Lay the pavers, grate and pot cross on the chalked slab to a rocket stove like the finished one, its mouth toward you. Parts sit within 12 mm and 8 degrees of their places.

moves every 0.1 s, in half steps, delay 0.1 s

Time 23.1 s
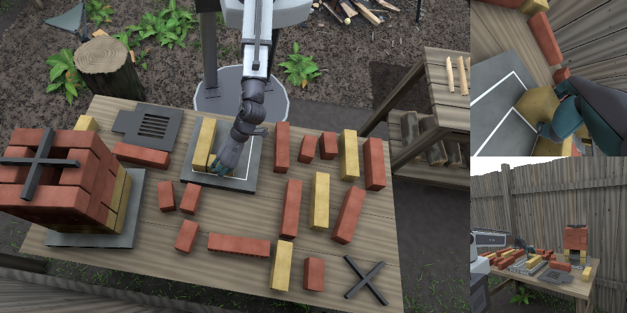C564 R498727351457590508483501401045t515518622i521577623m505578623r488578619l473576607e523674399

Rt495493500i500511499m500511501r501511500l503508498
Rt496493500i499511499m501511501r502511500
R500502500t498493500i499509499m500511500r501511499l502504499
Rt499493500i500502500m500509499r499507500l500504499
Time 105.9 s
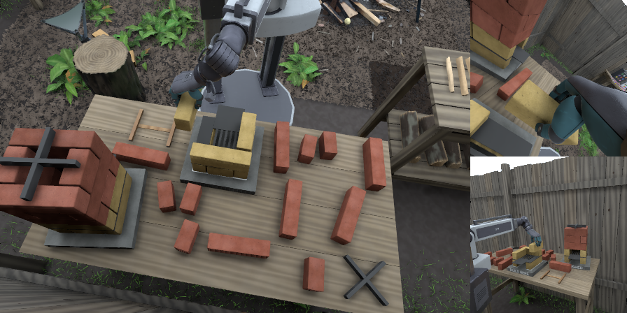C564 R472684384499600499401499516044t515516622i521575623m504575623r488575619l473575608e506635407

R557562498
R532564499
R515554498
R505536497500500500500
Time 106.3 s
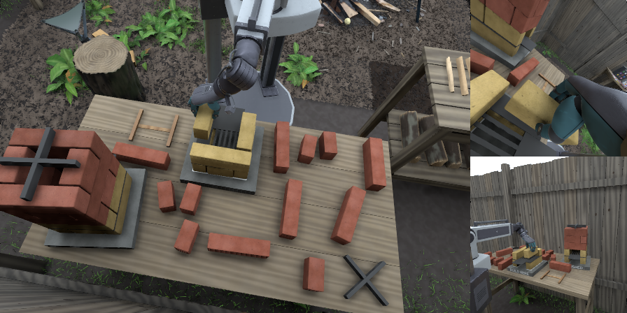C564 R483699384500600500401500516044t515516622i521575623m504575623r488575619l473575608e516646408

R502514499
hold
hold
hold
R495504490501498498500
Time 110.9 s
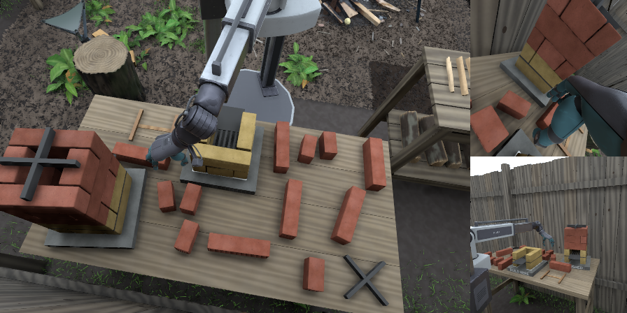C564 R456699335501600501401501487069t515506622i521590623m504590623r488590619l472591604e492647368

R467570441499490502500
R480576461500494500500
R490574478498496499500
R496558493
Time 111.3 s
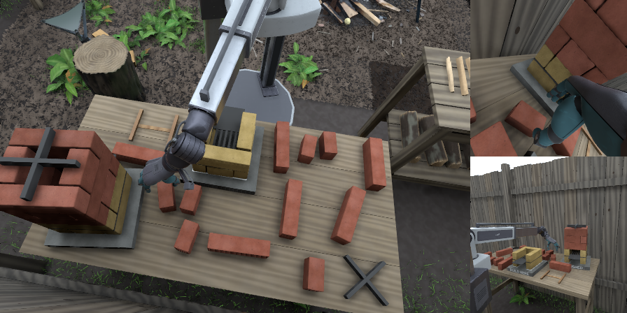C564 R450714324501600501402501480069t515506622i521590623m504590623r488590619l472591604e485659357

R499540498
R501520498
hold
hold
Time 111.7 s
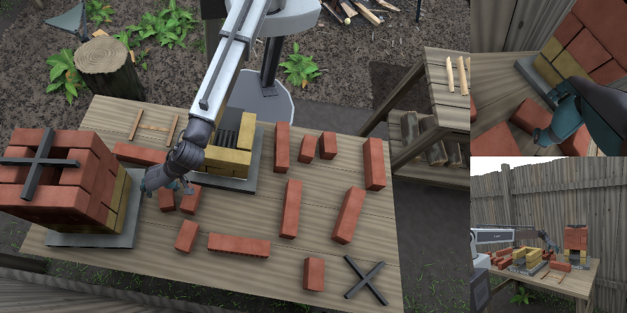C564 R450722323500600500402501480069t515506622i521590623m504590623r488590619l472591604e484667356

hold
R501522502t500503500i500494500m500496500r500496500l500497501
R503542503499500502500t500504500i500493500m500495500r500495500l500496501
R502546501t500504500i500493500m500495500r500495500l500496501
R500542500t500503500i500493500m500495500r500495500
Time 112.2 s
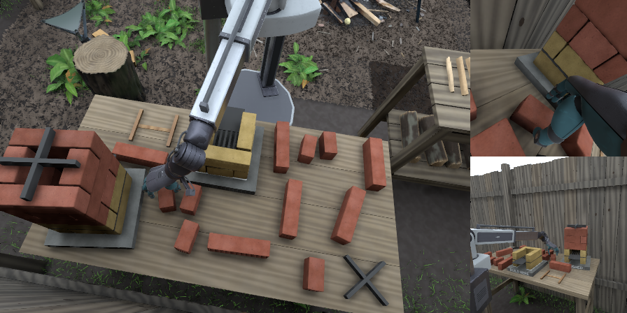C564 R450726324500600500402500480063t515508622i521585623m504587623r488587619l472588605e485672356

R500532500i500493500m500495500r500495500l500501500
R500524500t500502500i500493500m500495500r500495500
R502516501t500503500i500495500m500495500r500495500l500501500
R502508499t500504500i500501500m500495500r500495500l500497501
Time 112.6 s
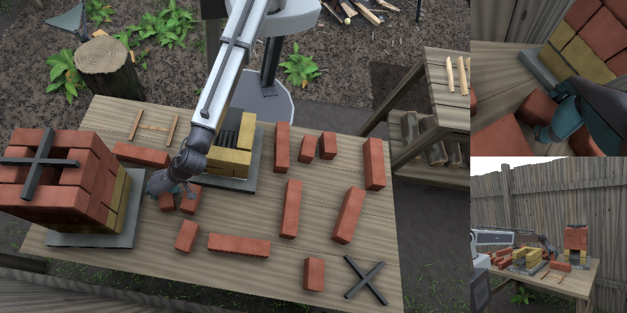C564 R450734324500600500402500480053t515511622i521578623m504581623r488581619l472588605e485678356

R502504499t499504500m499495500r500495500l500496501
Rt499504500m499500500r500499500l500496501
Rl500496501
Rt500504499i500497500m500497499r500499500l500496501
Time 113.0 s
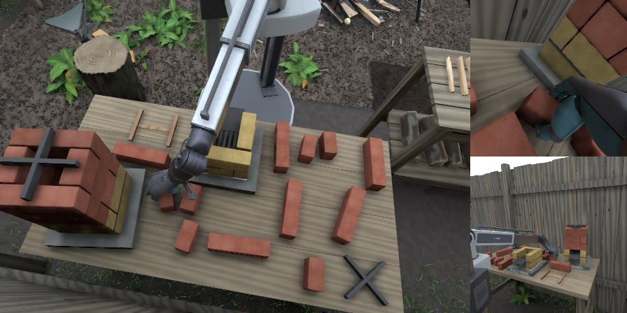C564 R450735324500600500402500480049t515515622i521579623m504578623r488578619l473584606e485679356

Rt501513498i499492500m501493499r500498500l500493501
Rt502522495i499486499m501490498r500496499l500493501
Rt502524494i499486499r500495499
Rt502525493i500485498m500489498l500496501
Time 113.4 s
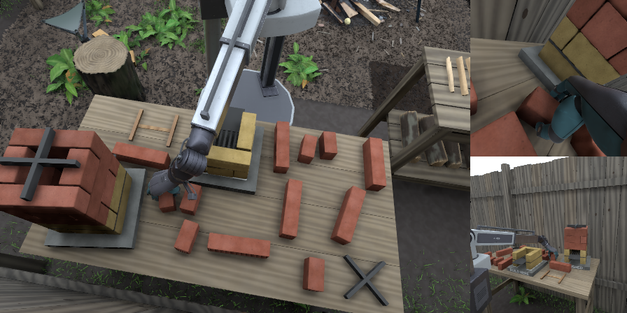C564 R450735324500600500402500480046t515517622i521577623m504577623r488578619l473577607e485679356

Rl500496501
hold
R501498498t500525493l501499500
R501488498
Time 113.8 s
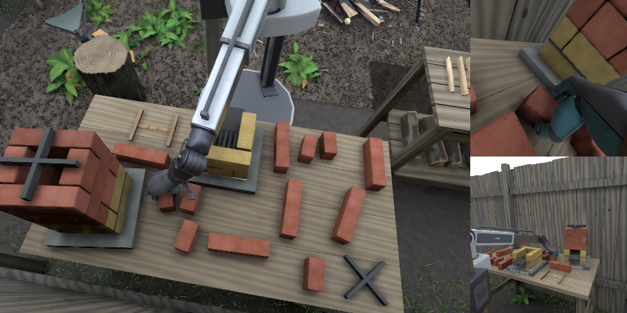C564 R450735324500600500402500480045t517517622i521577623m504576623r488576619l472575608e485679356

R500472500
R502452501t498526493r500497500
R501432502
R503414503
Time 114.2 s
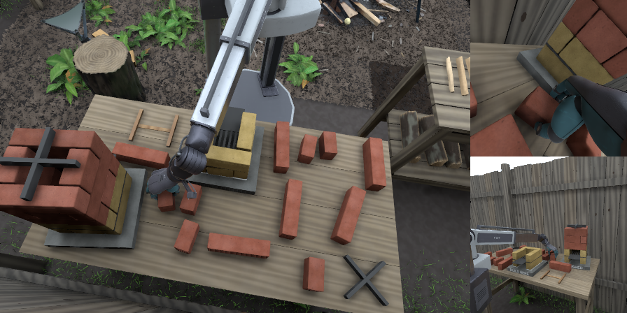C564 R450730324500600500402500480045t517517622i521577623m504576623r488576619l473575608e485675357

R505404506500502500500
R507400510
R509400513500504500500
R513404520500504500500
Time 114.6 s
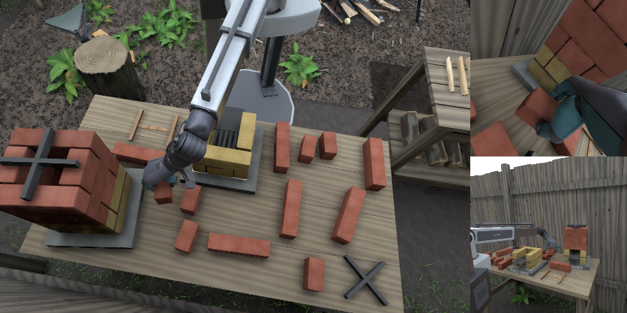C564 R451710325500600500402500481045t516517622i521576623m504576623r487576619l473576608e486658358

R519408528500506500500
R526416539500508500500
R534426549502512501500
R542444562502514501500
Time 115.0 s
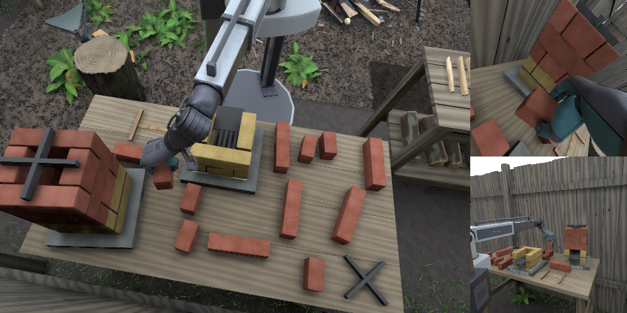C564 R455690332500600499401500485045t516517622i521576623m504576623r487576619l473576607e490641364

R548462572501516498500
R552482580501518498500t498526492
R552500580502516501500
R554508580502516501500
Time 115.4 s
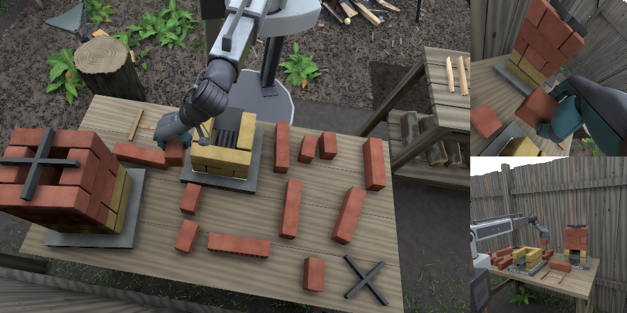C564 R465682347500600499400500497045t516517622i521576623m504576623r487576619l473576607e500634376

R552510580502518499500
R548510572502516499500
R541508562500514500500
R530506546500510500500
